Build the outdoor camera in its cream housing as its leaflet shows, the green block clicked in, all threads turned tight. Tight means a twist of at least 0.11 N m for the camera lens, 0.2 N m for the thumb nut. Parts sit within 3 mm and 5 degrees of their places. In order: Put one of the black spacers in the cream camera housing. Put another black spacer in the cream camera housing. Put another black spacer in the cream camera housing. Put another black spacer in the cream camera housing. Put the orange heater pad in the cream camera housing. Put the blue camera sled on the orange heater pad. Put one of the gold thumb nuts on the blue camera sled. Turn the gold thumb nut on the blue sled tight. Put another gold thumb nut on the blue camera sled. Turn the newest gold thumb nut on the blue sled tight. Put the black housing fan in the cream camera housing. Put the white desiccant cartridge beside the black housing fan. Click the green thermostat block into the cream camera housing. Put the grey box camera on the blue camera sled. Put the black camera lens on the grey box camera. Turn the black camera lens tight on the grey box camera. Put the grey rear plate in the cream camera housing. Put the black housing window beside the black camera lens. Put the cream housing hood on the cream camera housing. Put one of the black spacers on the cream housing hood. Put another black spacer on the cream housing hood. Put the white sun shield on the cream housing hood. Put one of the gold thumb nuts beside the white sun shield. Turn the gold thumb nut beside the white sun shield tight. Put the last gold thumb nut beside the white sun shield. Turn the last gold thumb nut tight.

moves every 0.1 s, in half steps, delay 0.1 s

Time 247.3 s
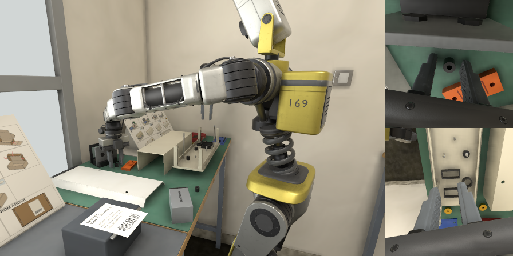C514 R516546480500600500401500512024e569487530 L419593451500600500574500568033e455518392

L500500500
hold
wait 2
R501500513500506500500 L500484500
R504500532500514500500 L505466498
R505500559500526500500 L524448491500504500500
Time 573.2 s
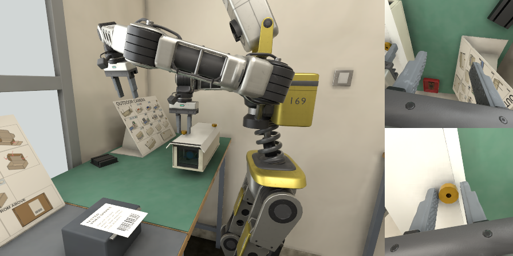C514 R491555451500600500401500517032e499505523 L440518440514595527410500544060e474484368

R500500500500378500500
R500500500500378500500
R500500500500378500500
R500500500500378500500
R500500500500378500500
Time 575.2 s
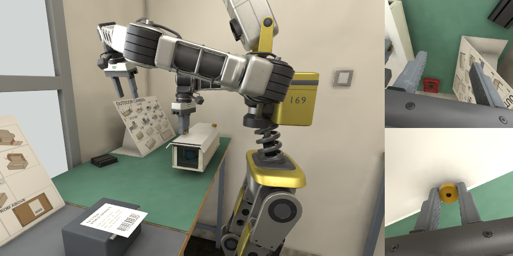C514 R491555452500600500448500414024e499506523 L440518440514595527410500544060e474483368

R500500500500622500500
R500500500500622500504
R498500499500622500500
R498500499500622500500
R498500499500622500500
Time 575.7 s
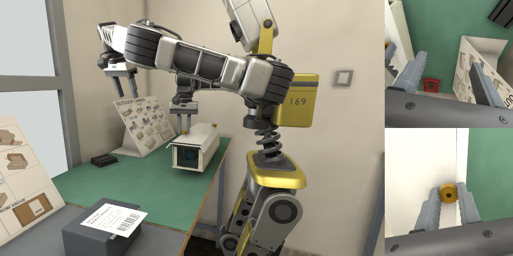C514 R492555452500600500402500519023e499505523 L440518440514595527410500544060e474484368

R498500499500622500500
R498500499500622500500
R498500499500622500500
R498500499500622500500
R498498499500622500500
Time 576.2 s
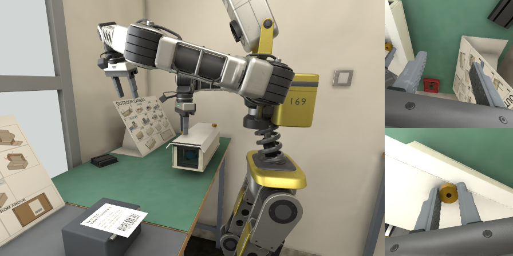C514 R492555452500600500474500596023e499506523 L440518440514595527410500544060e474484368

R498498499500622500500e500494500
R498498499500620500500
R498498499500620500500
R498498499500614500500
R498498499500574500500
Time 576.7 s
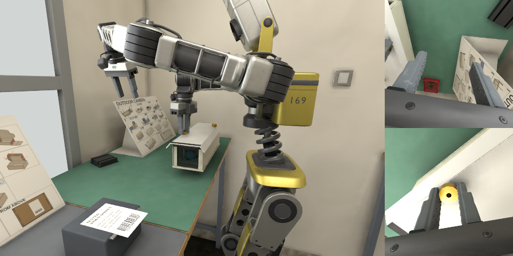C514 R492555452500600500574500567023e499506523 L440518440514595527410500544060e474483368

hold
hold
R498498499500500500500
hold
R498498499500492500510
R498498499500450500509
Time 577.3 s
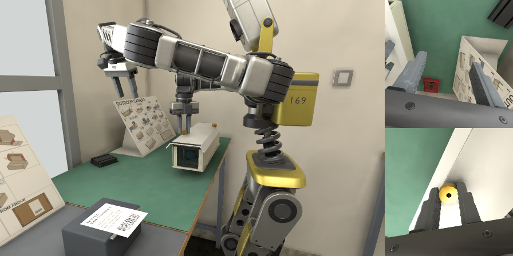C514 R492555452500600500592500539023e499506523 L440518440514595527410500544060e474483368

R500498500500406500500
R502500501500382500500
R502502501500378500500
R500500500500378500500
R500500500500378500500e500492504
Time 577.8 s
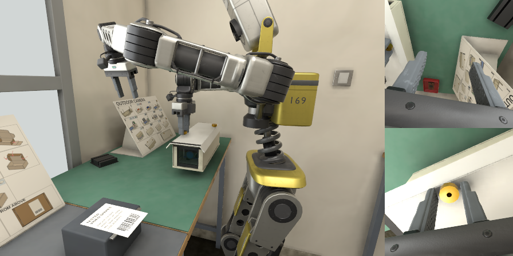C514 R492555451500600500537500593032e499506523 L440518440514595527410500544060e474483368

R500500500500378500500
R500500500500380500500
R500498500500380500500
R500500500500378500500
R500500500500378500500
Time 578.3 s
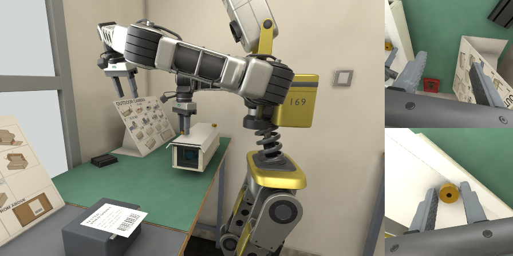C514 R491555451500600500442500582032e499506523 L440518440514595527410500544060e474484368

R500500500500378500500
R500500500500378500500e501496503
R500500500500378500500
R500502500500378500500
R500502500500378500500
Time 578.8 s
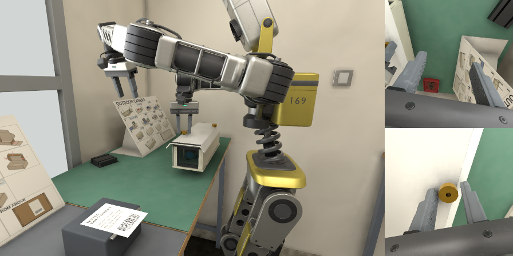C514 R491555451500600500404500473032e499505523 L440518440514595527410500544060e474483368

R500500500500380500500
R500500500500380500500
R500500500500378500500
R500500500500378500500
R500500500500378500500
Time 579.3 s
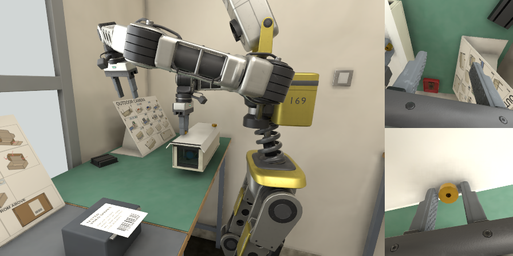C514 R492555451500600500481500402032e499506523 L440518440514595527410500544060e474484368

R500500500500378500500
R500500500500378500500e500494500
R500500500500394500484
R500500500500478500500
R500500500500566500500
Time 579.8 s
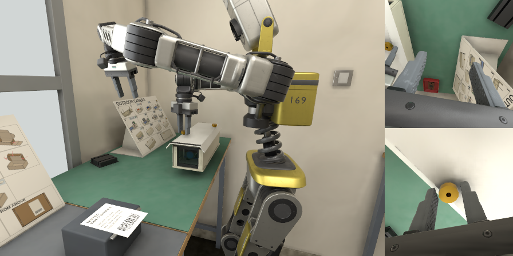C514 R492555451500600499577500436025e499505523 L440518440514595527410500544060e474483368

R500500500500612500500
R500500500500622500500
R500500500500622500500
R500500500500622500500e499496497
R500500500500622500500
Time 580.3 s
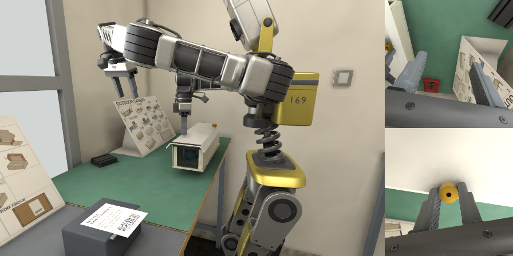C514 R491555452500600500512500401025e499506523 L440518440514595527410500544060e474483368

R500500500500622500500
R500500500500622500500
R501500498498622499500
R501500498498620499500e500494500
R501500498498620499500
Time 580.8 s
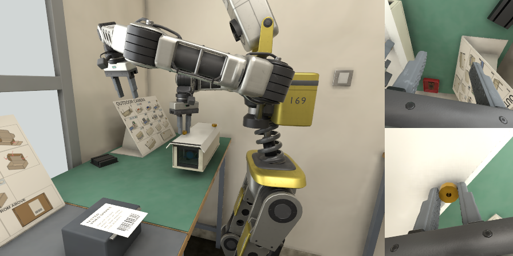C514 R492555452500600500411500455025e499506523 L440518440514595527410500544060e474483368

R499500497500622500500
R498500499500622500500
R498500499498622499500
R498500499498622499500
R498500499498622499500
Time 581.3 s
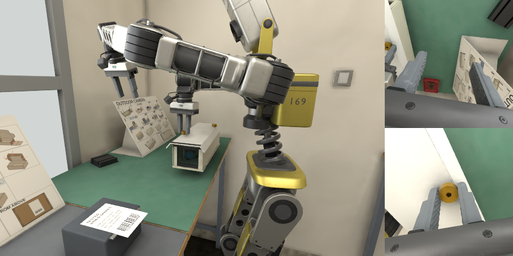C514 R492555452500600500419500559025e499506523 L440518440514595527410500544060e474484368

R498498499500622500500
R498498499500622500500
R498498499500622500500
R498498499500622500500
R498498499500622500500e500496500
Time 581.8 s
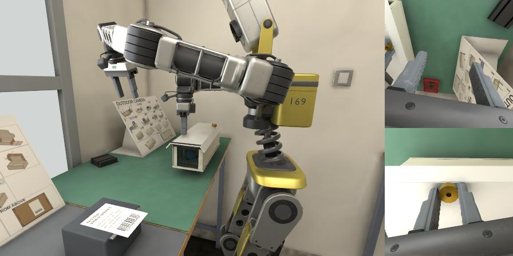C514 R492555452500600500517500599025e499506523 L440518440514595527410500544060e474484368

R498498499500622500500
R498498499500614500500
R498498499500574500500
hold
hold
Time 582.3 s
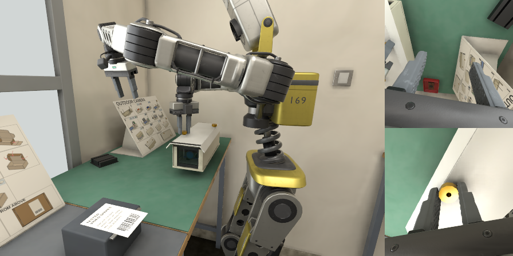C514 R492555451500600500591500541025e499506523 L440518440514595527410500544060e474483368

R498498499500500500500
hold
R498498499500492500510
R498498499500450500507
R500500500500404500500
R502500501500382500500
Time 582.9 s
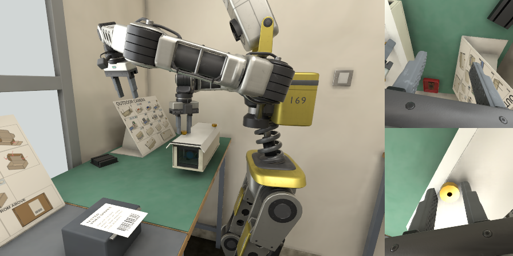C514 R491555451500600500586500552032e499506523 L440518440514595527410500544060e474483368

R501500503500378500500
R500500500500378500500
R500500500500378500500e499492497
R500500500500378500500
R500500500500380500500
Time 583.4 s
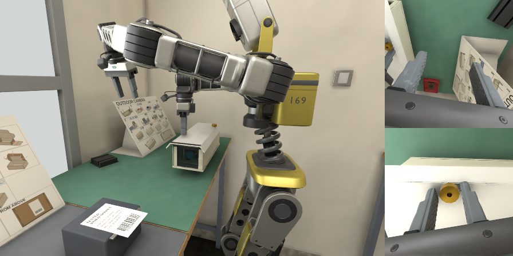C514 R491555451500600500493500600032e499506523 L440518440514595527410500544060e474484368

R500500500500380500500
R500500500500378500500
R500500500500378500500
R500500500500378500500
R500500500500378500500
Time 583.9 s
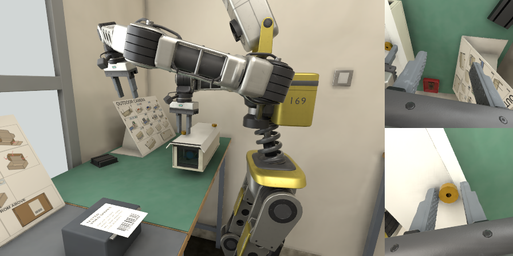C514 R491555451500600500408500539032e499506523 L440518440514595527410500544060e474484368

R500500500500378500500
R500500500500378500500
R500500500500378500500e500494500
R500500500500378500500
R500500500500380500500
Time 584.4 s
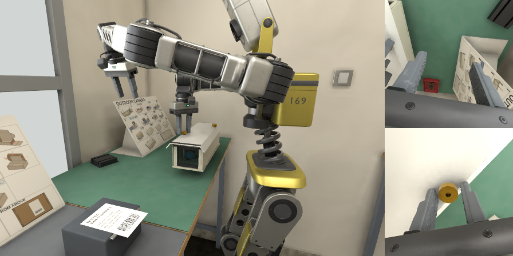C514 R491555451500600500425500434032e499506523 L440518440514595527410500544060e474484368

R500500500500380500500
R500500500500378500500
R500500500500378500500
R500500500500378500500
R500500500500378500500
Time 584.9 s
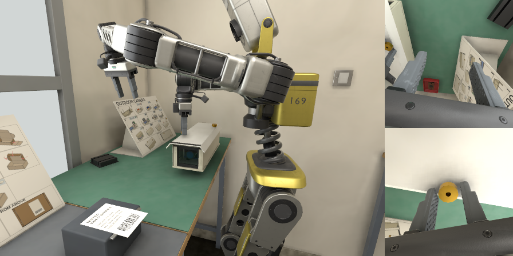C514 R491555451500600500514500401032e499506523 L440518440514595527410500544060e474484368

R500500500500394500484
R500500500500478500500e500496500
R500500500500566500500
R500500500500612500500
R500500500500622500500
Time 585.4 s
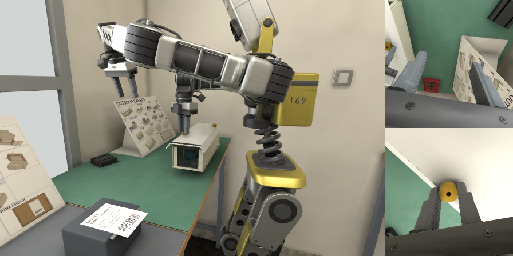C514 R491555451500600499563500422023e499505523 L440518440514595527410500544060e474484368

R500500500500622500500
R500500500500622500504e499494497
R500500500500622500500
R501500498500622500500
R501500498498622499500
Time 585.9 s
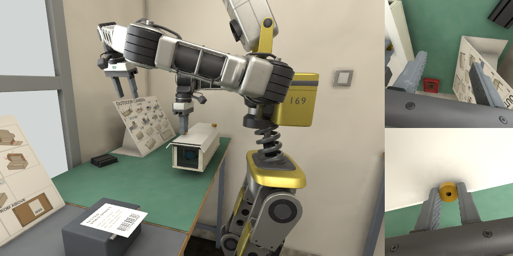C514 R491555452500600500458500409023e499505523 L440518440514595527410500544060e474484368

R501500498498622499500
R501500498498622499500
R501500498498620499500
R499500497498620499500e501496503
R499500497500622500500
